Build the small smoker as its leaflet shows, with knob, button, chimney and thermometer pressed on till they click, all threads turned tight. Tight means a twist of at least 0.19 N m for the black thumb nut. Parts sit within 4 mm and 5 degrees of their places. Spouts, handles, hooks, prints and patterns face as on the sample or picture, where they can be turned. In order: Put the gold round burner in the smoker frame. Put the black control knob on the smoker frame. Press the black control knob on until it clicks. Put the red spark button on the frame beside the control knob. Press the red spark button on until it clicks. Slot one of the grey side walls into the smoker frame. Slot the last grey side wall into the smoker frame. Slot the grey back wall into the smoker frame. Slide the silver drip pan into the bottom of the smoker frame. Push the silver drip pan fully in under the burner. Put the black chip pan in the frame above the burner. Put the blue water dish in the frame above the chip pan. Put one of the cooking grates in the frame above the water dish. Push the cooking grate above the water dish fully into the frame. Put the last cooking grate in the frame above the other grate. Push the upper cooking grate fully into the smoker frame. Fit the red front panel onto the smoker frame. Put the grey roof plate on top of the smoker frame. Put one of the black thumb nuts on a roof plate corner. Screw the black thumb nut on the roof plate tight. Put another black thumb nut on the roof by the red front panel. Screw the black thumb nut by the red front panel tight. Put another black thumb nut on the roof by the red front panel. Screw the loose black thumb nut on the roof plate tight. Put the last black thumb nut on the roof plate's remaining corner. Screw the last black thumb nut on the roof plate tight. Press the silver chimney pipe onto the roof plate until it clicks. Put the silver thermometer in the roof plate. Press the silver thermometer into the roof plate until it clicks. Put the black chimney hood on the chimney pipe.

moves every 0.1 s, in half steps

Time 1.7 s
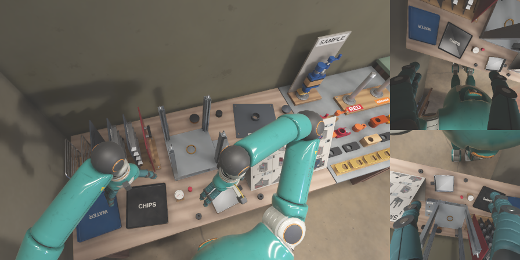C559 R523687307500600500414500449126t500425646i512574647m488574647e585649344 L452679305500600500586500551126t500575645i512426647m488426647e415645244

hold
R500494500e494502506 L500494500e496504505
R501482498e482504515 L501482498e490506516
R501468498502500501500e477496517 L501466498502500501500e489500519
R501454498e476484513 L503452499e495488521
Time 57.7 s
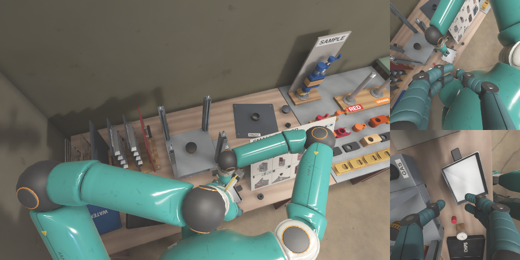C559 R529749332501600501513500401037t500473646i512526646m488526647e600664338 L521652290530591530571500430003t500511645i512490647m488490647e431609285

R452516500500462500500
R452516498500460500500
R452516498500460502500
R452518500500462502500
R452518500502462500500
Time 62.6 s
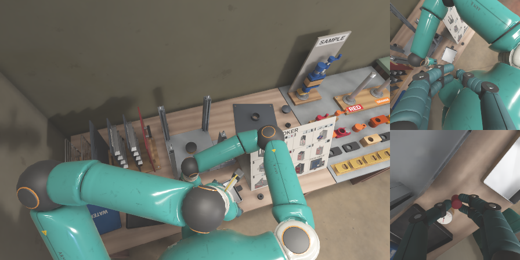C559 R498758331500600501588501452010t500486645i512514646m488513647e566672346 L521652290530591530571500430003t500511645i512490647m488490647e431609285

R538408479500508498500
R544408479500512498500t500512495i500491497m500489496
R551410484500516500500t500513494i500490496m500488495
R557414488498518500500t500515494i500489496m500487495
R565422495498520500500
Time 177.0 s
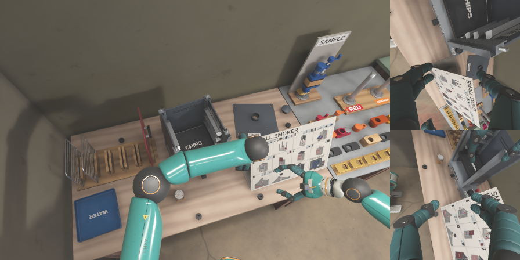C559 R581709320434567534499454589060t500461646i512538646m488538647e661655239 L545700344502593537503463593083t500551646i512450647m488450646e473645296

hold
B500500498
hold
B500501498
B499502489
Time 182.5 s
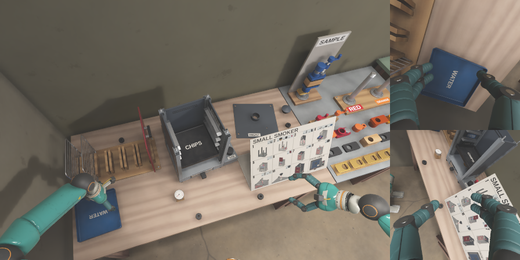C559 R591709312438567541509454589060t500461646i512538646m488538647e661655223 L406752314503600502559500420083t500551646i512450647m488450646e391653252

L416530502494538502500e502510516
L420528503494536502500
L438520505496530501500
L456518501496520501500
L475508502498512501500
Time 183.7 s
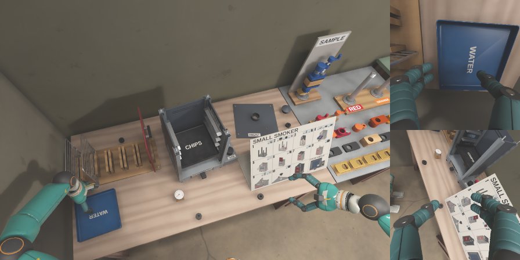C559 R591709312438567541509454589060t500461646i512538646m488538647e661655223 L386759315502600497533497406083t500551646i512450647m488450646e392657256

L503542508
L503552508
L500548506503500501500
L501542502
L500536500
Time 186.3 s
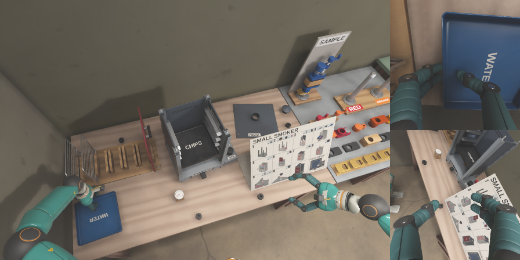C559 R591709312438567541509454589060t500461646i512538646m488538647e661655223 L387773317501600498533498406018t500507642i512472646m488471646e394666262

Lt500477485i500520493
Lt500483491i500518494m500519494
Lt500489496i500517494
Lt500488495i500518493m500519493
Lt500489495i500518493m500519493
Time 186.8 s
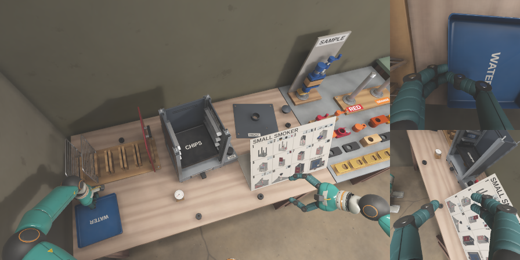C559 R592709312438567541509454589060t500461646i512538646m488538647e661655223 L387773317501600498533498406000t500491635i512481644m488481644e394665262

L498510501t500491496i500516495m500516494
L498514501t500489494i500517494m500518494
Lt500485491i500520492m500521492
Lt500484490i500521492
Lm500521491
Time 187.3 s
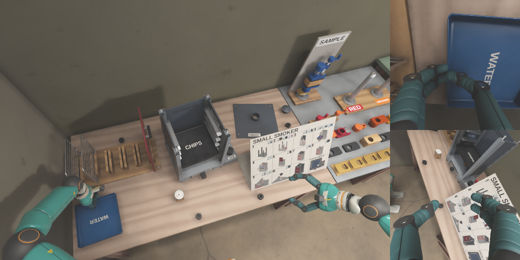C559 R592709312438567541509454589060t500461646i512538646m488538647e661655223 L387772316501600498533498406000t500492637i512480645m488480645e394665262

hold
L499516503
hold
L499514503t500488491i500517494m500517494
L498506501t500495497i500506498m500506498
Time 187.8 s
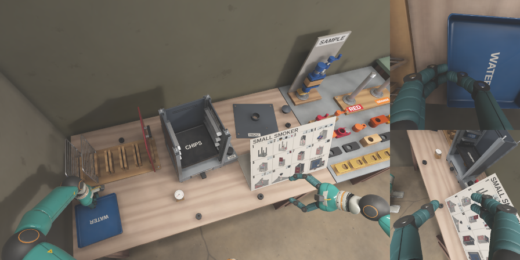C559 R592709312438567541509454589060t500461646i512538646m488538647e661655223 L387773317501600498533498406000t500493637i512480645m488480645e394665262

L498496501t500498499i500499500m500499500
L498490507t500500499i500498500m500498500
L496484512t500502499i500497500m500497500
L495484517500502500500i500497500m500497500
L495488515t500510503i500498500m500498500
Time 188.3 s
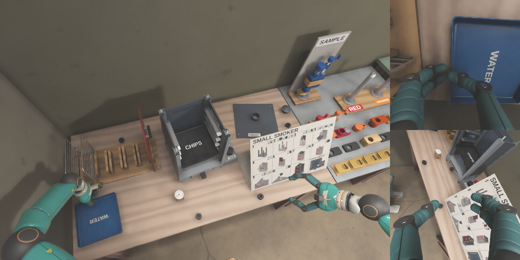C559 R591709312438567541509454588060t500461646i512538646m488538647e661655223 L386770319501600498532498405001t500494637i512476645m488476646e394664262

L497494510t500518506i500501501m500501501
L498496505t500519507i500503501m500503501
Lt500513504i500504501m500505501
Lt500508502i500506500m500506500
Lt500504501i500505500
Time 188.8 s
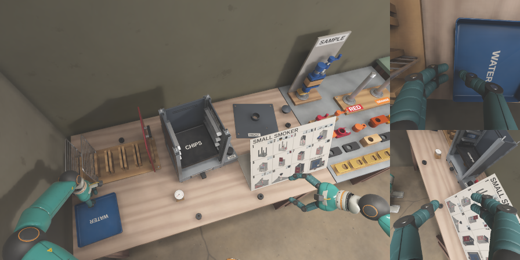C559 R591709312438567541509454589060t500461646i512538646m488538647e661655223 L386769320501600498532498405018t500516644i512481646m488481646e394664263

Lt500503501
hold
hold
L500512500t500499500i500501500m500501500
L498524501t500491497i500507498m500507498
L499528503500498500500t500497499i500502499m500502499
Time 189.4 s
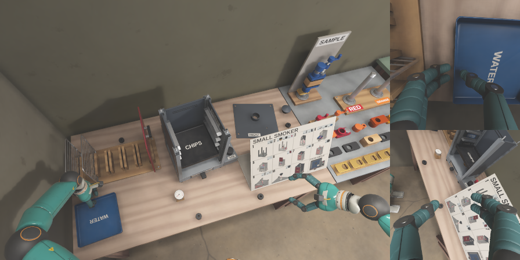C559 R591709312438567541509454589060t500461646i512538646m488538647e661655223 L386771320501600498532498405013t500515644i512485646m488484646e395666264

L499524503t500491497i500508498m500508498
L498514501t500500501i500501500m500500501
Lt500494498i500505499m500505499
Lt500507503i500496502m500496502
L500502500t500506503i500500502m500501502
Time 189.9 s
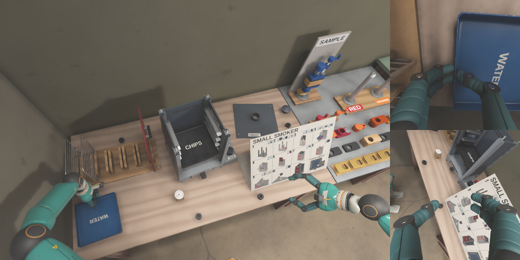C559 R591709312438567541509454589060t500461646i512538646m488538647e661655223 L385774320501600498533498406003t500510643i512490645m488489645e395668265

Lt500505502i500501501m500502501
Li500504500m500505500
Li500505500m500506500
Li500504500m500505500
Li500504500m500504500
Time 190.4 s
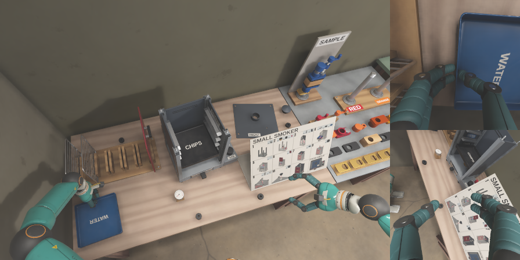C559 R591709312438567541509454589060t500461646i512538646m488538647e661655223 L385774321501600498533498406003t500514645i512493646m488494647e395668265

Lt500493498i500505498m500506497
Lt500481491i500513493m500514492
Lt500471483i500521487m500522486
Lt500471481i500523486m500524485
hold
Lt500472483
hold
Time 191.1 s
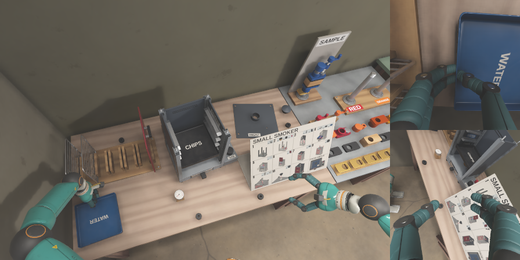C559 R591709312438567541509454589060t500461646i512538646m488538647e661655223 L385774321501600498533498406000t500510643i512496645m488496645e395668265

hold
R484490502 L520500503497500499500e506494511
R463478505 L541496507
R443466508 L556492514490500497500
R430456512 L556486514483500493500
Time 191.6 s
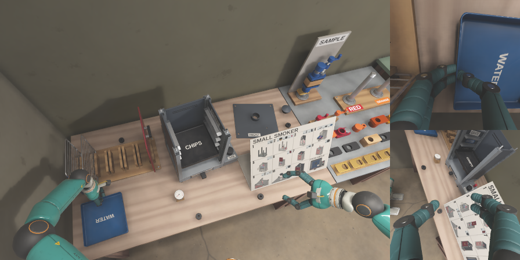C559 R584704313438567541509454589060t500461646i512538646m488538647e661655226 L392774322502600495533494406000t500510643i512496645m488496645e397667267

R421454511 L557480516473500490500
R425456510 L554474515469498490500
R443466508 L552464513471498489500
R462476505 L544458510476500492500t500470481i500521488m500523486
R480488503 L538448506485500495500
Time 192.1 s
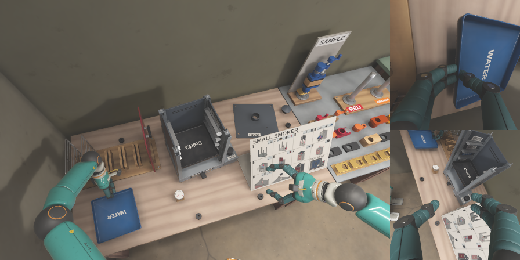C559 R567694316438567541509454588060t500461646i512538646m488538647e656654239 L408765325511595470531469410000t500512645i512497645m488497645e404671278

R492496501 L538442499
L552438486497500499500
L570438475497498499500e489450481
L579442472497490499500e491452482
L575448473497480499500
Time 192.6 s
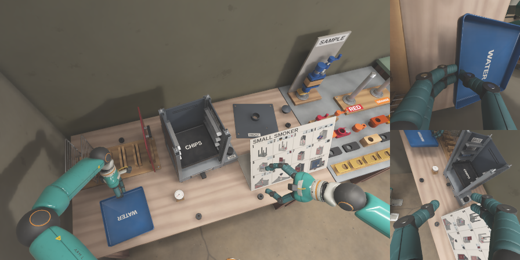C559 R566694316438567541509454588060t500461646i512538646m488538647e656654239 L424749320512595470535468412000t500512645i512497645m488497645e402659273

L561462476497470499500t500469479m500522487
L549468482499464498500
L544472486499462498500
L542474487497462497500
L541474485497460497500
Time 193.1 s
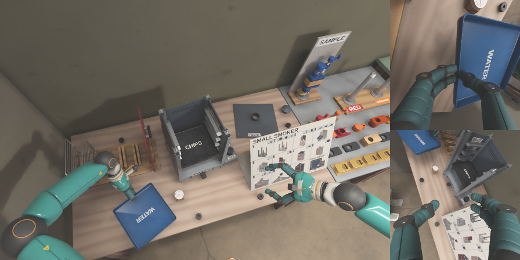C559 R566694316438567541509454588060t500461646i512538646m488538647e656654239 L436742316521595475559468426000t500512645i512497645m488497645e399654268

L542474487499462498500
L542474487499462498500
L544476486497462499500
L544476486497462499500
L543474489499462496500
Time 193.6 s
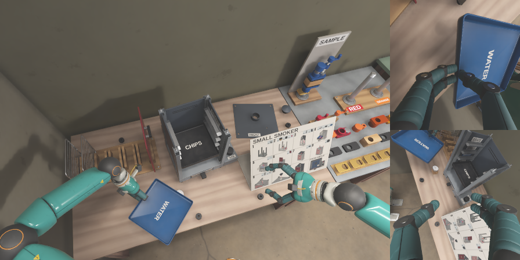C559 R566694316438567541509454588060t500461646i512538646m488538647e656654239 L448735312528595484581468452000t500512645i512497645m488497645e396650262

L543474489499460496500t500468479i500520489m500522488
L545474488499460498500
L545476488499462498500
L547476488499462496500
L545476488499462496500
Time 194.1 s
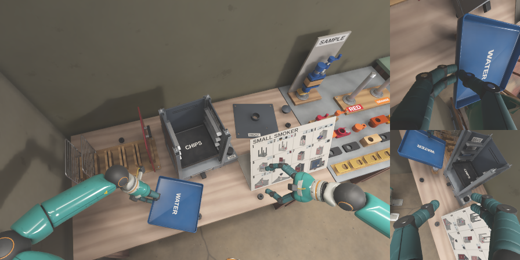C559 R566694316438567541509454588060t500461646i512538646m488538647e656654239 L461728309533594496593466486000t500512645i512497645m488497645e395648259

L545474490499462496500
L545476490499462496500e503488501
L545476490499462498500e505488507
L545476490499460498500e508486510
L547480489499460496500
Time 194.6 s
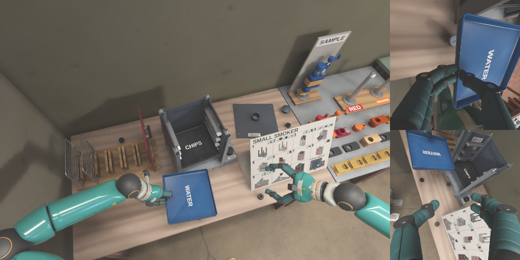C559 R566694316438567541509454589060t500461646i512538646m488538647e656654239 L472723307533594507593466517000t500512645i512497645m488497645e396645259

R500498500 L548476491501462496500
L548476491499462498500
L548478491499460498500
L549478493501460497500t500468478
L549480493501462497500
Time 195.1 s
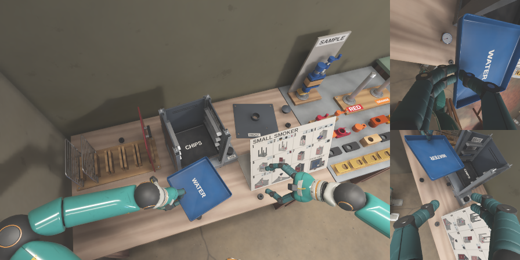C559 R566694316438567541509454588060t500461646i512538646m488538647e656654239 L485717305529594518581466548000t500512645i512497645m488497645e401643266

L549480493499462498500
L549480493499460498500e544482546
L549482493501460497500e553476547
Re500496500 L549484495501462497500e559480547
L549480495501462497500
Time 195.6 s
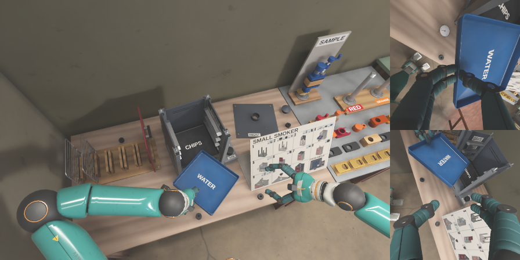C559 R567695316438567541509455589060t500461646i512538646m488538647e656654240 L498713303521594526559467573000t500512645i512497645m488497645e414638279

L551482494503462497500
L551496494499460498500
L552494498502460499500
L552494496502462499500
L551500494502462499500
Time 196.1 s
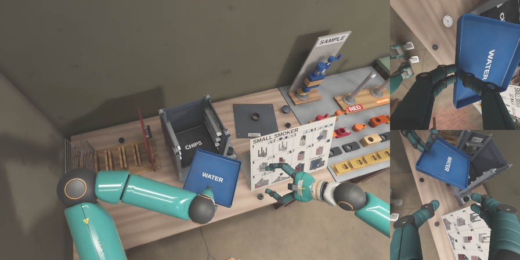C559 R567694316438567541509454588060t500461646i512538646m488538647e656653239 L513711302510594532527466590000t500511644i512497645m488497645e434634291

L552504496502462499500e589490530
L550514497502462499500e590496525
L545520496501460497500t500468477i500519489m500521488e581500520
L541526496501462497500
L537532495502462499500
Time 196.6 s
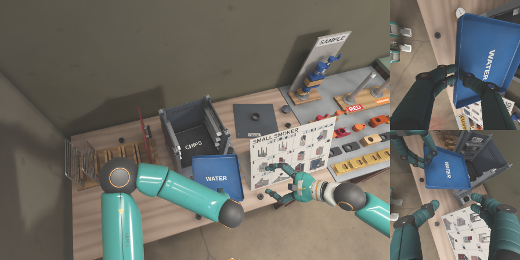C559 R566694316438567541509454588060t500461646i512538646m488538647e656653239 L525716301498594533493467594000t500511644i512496645m488496645e456634298

L530538496502462499500
L526540495502462499500
L520536495502470499500
L514526497502478499500
L506514498503486501500
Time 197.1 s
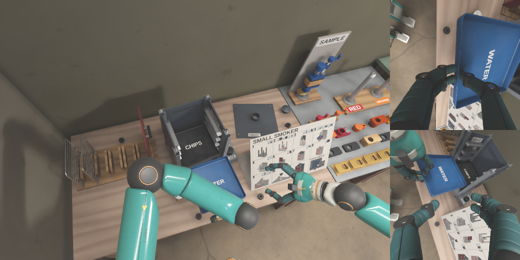C559 R566694316438567541509454588060t500461646i512538646m488538647e656653239 L530726300489594531467467588000t500511644i512496645m488496645e470640301

hold
hold
L500498500
hold
hold
hold
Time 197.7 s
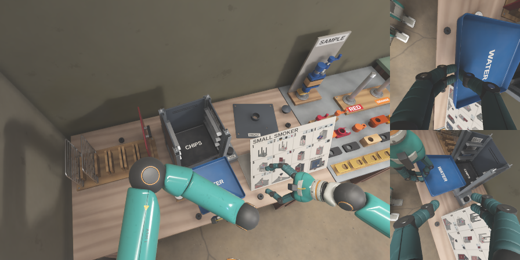C559 R566694316438567541509454588060t500461646i512538646m488538647e656653239 L530726300488594531466466588000t500511644i512496645m488496645e471641301

L497500510504500501500
L492504520i500519491m500521489
L490504525504500501500
L490502525
L490500527
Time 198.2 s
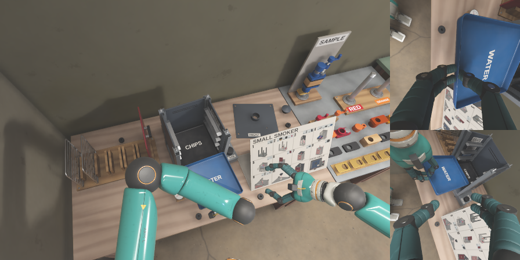C559 R566694316438567541509454588060t500461646i512538646m488538647e656653239 L528727306488594533466465587000t500511644i512496645m488496645e468642302

L489498529
L487498534503500501500
L486500537
L485500535e485498499
L487498530e489496498
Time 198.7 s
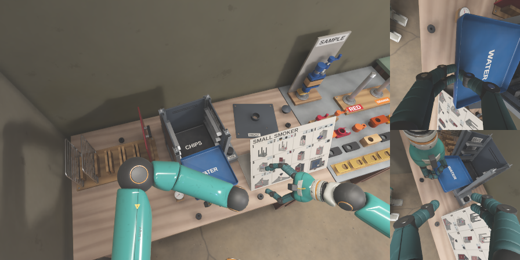C559 R566694316438567541509454588060t500461646i512538646m488538647e656653239 L525727314488594533466465587000t500511644i512496645m488496645e463643302

L493496517e493496498
L498498507e499498498
Le502498499
hold
hold
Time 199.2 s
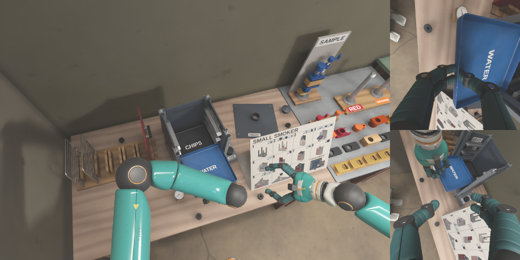C559 R566694316438567541509454588060t500461646i512538646m488538647e656653239 L524727316488594533466465587000t500511644i512496645m488496645e462642302

Lt500467476i500519490
hold
hold
L494496513
L489496527
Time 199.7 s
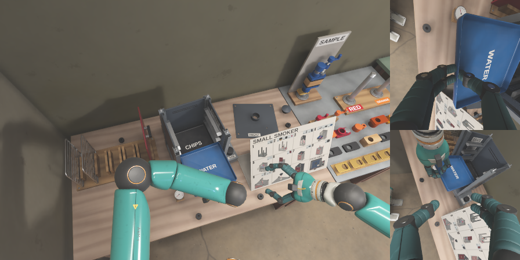C559 R567694316438567541509454588060t500461646i512538646m488538647e656653239 L523727318488594533466465587000t500511644i512496645m488496645e462642301

L483498542501498502500
L480498550
L478498557
L475498560
L475498562
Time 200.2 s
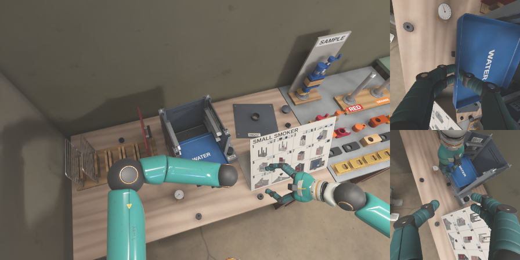C559 R566694316438567541509454588060t500461646i512538646m488538647e656653239 L517727333487594533466465587000t500511644i512496645m488496646e457644302

L476498564
L476498564
L477498559
L481498547
L487498534e498500501
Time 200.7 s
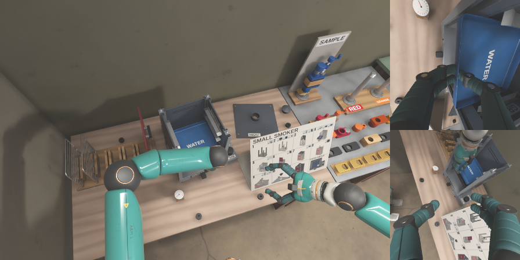C559 R566694316438567541509454588060t500461646i512538646m488538647e656653239 L512727348488594533466465587000t500511644i512496645m488496646e453648302

L492498520e502496499
hold
L501496502
hold
hold
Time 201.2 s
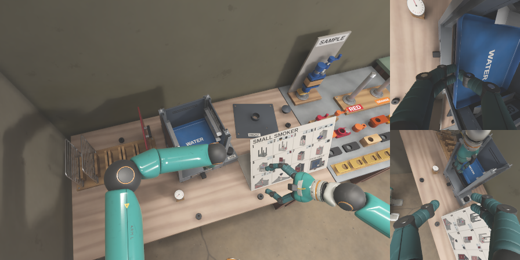C559 R566694316438567541509454588060t500461646i512538646m488538647e656653239 L511727350488594533466465587000t500511644i512496645m488496646e454647302

hold
hold
R499482498 L498500505
R500466500 L493502511503502501500
R500450500 L493504511m500520489
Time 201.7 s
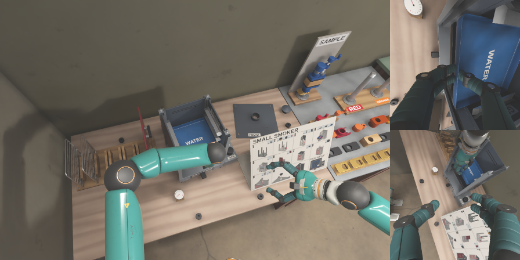C559 R567689316438567541509454588060t500461646i512538646m488538647e656652239 L510727351488594533467465587000t500511644i512496645m488496646e453648302

R500442500 L494506508t500474483i500514493m500515493
R500446500 L497504503t500490496i500505498m500505498
R499464498 L500498500t500501500i500499500m500499500
R499480498 L501478497t500502500i500498500m500498500
R500492500 L504460492t500503499i500497500m500497500
